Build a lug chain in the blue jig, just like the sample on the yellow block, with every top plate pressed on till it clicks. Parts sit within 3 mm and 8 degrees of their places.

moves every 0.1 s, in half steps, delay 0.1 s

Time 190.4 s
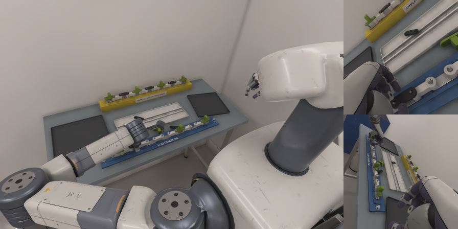C543 R603629432474597500403474501014t515526624i515567625m506544574r490540566l479539559e683587367 L470670381501600500548499412011t517472607i517434607m506457574r490460566l479461559e426612297

hold
Lt500495500i500505500
hold
hold
Li500505500
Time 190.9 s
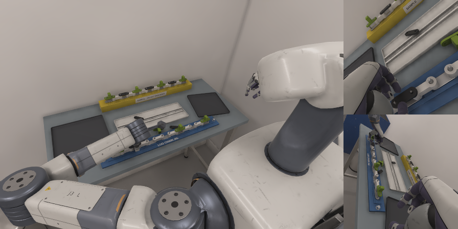C543 R603629432474597500403474501014t515526624i515567625m506544574r490540566l479539559e683587367 L470670381501600499548499412005t517468607i518438608m506457574r490460566l479461559e426612297

Li500505500
Lt500499500
Lt500497500i500505500
Lt500497500i500505500
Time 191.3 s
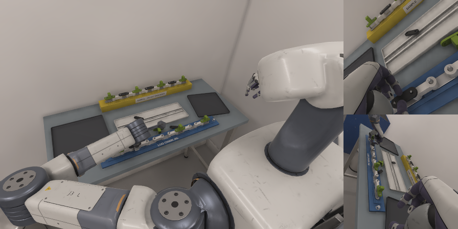C543 R603629432474597500403474501014t515526624i515567625m506544574r490540566l479539559e683587367 L470670381501600499548499412001t517466607i518443608m506457574r490460566l479461559e426612297

Lt500497500i500505500
Lt500497500i500504500
Lt500497500
Lt500496499i500502499
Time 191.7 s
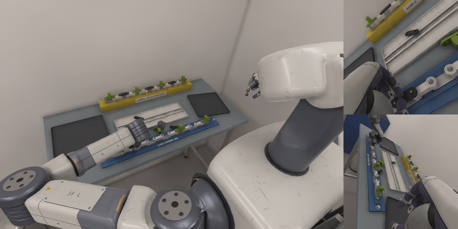C543 R603629432474597500403474501014t515526624i515567625m506544574r490540566l479539559e683587367 L470670381501600499548499412000t517462607i519448608m506457574r490460566l479461559e426612297

Lt500495499i500501499
Lt500499499i500502499
Lt501499498i501503498m500500498r500500499l500499499
L500504500t501499498m500500497r500500497l500499498
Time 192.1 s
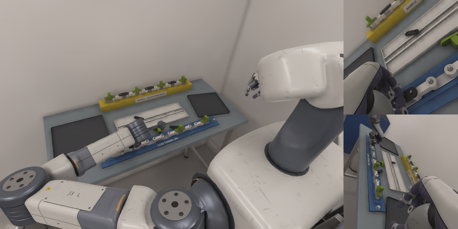C543 R603629432474597500403474501014t515526624i515567625m506544574r490540566l479539559e683587367 L470670381501600499548499412000t517461606i519448608m506457574r490460566l479461559e426612297

L500508500m500500497l500500498
L500512500m500500497r500500497l500500498
L500516500m500500497r500499498l500499498
L501520498
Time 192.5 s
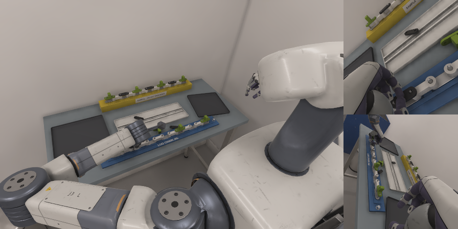C543 R603628432474597500403474501014t515526624i515567625m506544574r490540566l479539559e683587367 L470671381501600500548500412000t518461605i520450606m506457570r490460562l478460556e426613297

L501526498t500496499i500503500r500499499
L501532498t500494498i500505499m500500498r500499498l500500498
L501532498497500500500m500500497r500500497l500499498
Lm500500497r500500497
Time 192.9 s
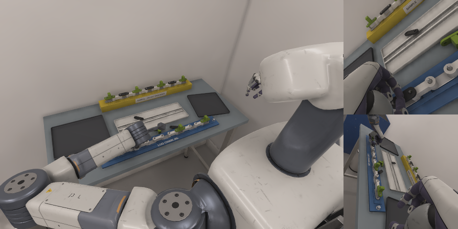C543 R604628431474597500403474501014t515526624i515567625m506544574r490540566l479539559e683587367 L470671381500600502548501412000t517461605i520450605m507457567r490459560l478459554e426614296

L500526497m500500497r499499497l501499498
L500514497l500499498
L500502497m500499498
L500492497r500499498l500500498e497486503
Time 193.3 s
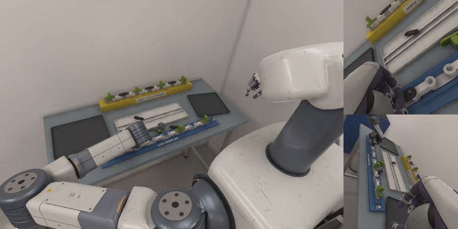C543 R604629432474597500403474501014t515526624i515567625m506544574r490540566l479539559e683587367 L470671381500600501548500412000t517461605i520450606m507456564r490458557l478458552e426614297

L500490497t501494498m500499499r500499499
Li501505497m500499499
L500496500t501494497
hold
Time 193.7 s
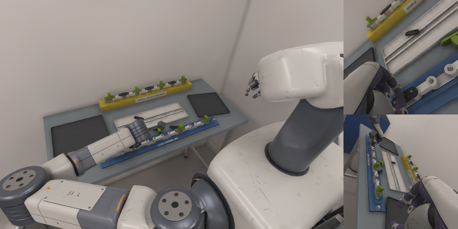C543 R603628432474597500403474501014t515526624i515567625m506544574r490540566l479539559e683587367 L470669381500600500548500412000t517461606i519450607m507455563r490457556l478458551e426612297

hold
L499484504
L498472512t501499499i500499499m500500502r500501502l500501501
L497470529500506500500t500507501i499488501m500501503r500502506l501502505
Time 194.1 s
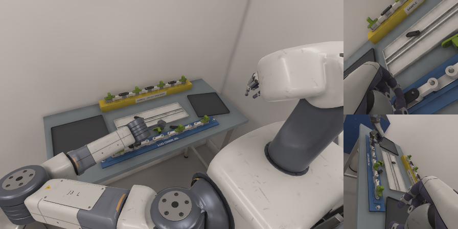C543 R603628432474597500403474501014t515526624i515567625m506544574r490540566l479539559e683587367 L470666382500600500548500412000t517461606i519450607m507455563r490457556l478458551e426611298

L496480546498514499500t500513502i498482501m500501509r500502505l500501506
L494488560496524499500t500514501i498483501m500501505r500502507l501502507
L493496570496534499500t500509500m499500506r500501505
L492500582496548499500i499497500m499500504
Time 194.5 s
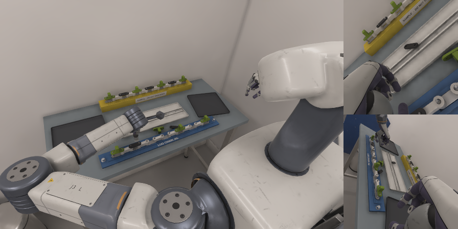C543 R603628432474597500403474501014t515526624i515567625m506544574r490540566l479539559e683587367 L469664393501600497534497406015t517474607i517431608m506456570r490460564l479461558e427609304

L490506590493558499500m500500504r500500502
L489506598493562499500e523484563
L489506600493564499500e534490578
L490506596493562499500
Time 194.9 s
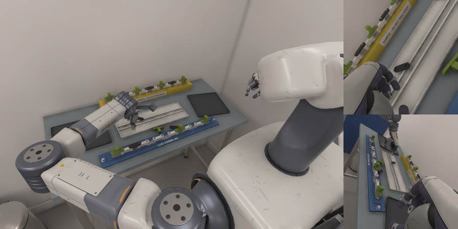C543 R603628432474597500403474501014t515526624i515567625m506544574r490540566l479539559e683587367 L466665412499600491492491401016t517475607i517431608m506456574r490460566l479461559e432607317

L492508587496554499500
L494510576497544497500
L494512563498534499500
L494514545499522502500
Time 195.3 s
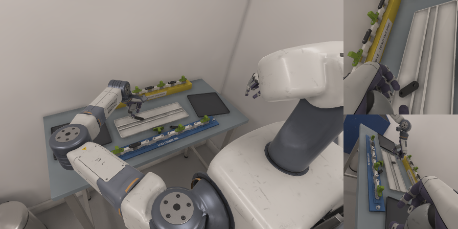C543 R603629432474597500403474501014t515526624i515567625m506544574r490540566l479539559e683587367 L465666428497599488460488409016t517475607i517431608m506456574r490460566l479461559e443610332

L495518527
L498514512500502500500
hold
hold
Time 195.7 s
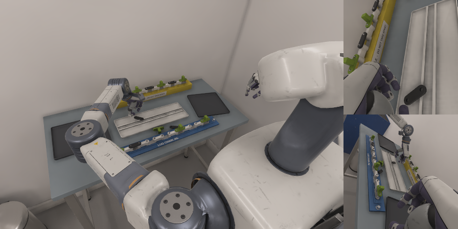C543 R603629432474597500403474501014t515526624i515567625m506544574r490540566l479539559e683587367 L464669432496599488456487411016t517475607i517431608m506456574r490460566l479461559e447611336

hold
hold
L507508498
L514518496
L518526494
